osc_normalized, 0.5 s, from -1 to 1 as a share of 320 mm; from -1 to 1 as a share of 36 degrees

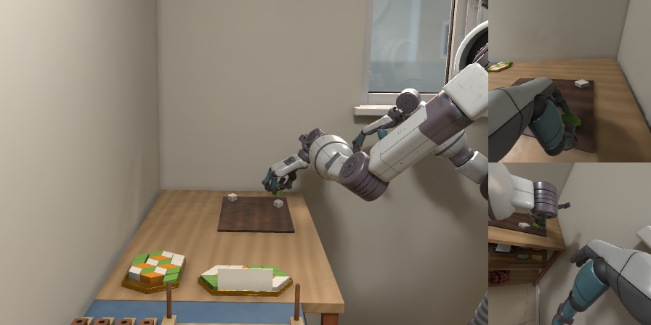R 528 -316 1003, 0 0 -100, 100 0 0, 119, tips 21 -14 152, 30 130 154, 6 130 155. L 817 -82 869, 34 -18 -92, -45 -89 1, 12, tips 24 -35 133, 26 -79 136, 9 -54 85. Base. Camera -196 1636 1384, 55 -81 -20, -83 -56 1

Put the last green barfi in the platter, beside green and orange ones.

[0.000, 0.000, 0.000, 0.000, 0.000, 0.000, -1.00, 0.000, 0.000, 0.000, 0.000, 0.000, 0.000, 0.000, 0.000, 0.000, -0.077, 0.412, 0.013, 0.000, 0.005, -0.125, 1.00, 0.000, 0.000, 0.000, 0.000, 0.000, 0.000, 0.000, 0.000, -0.010, 0.000, 0.000, 0.000]
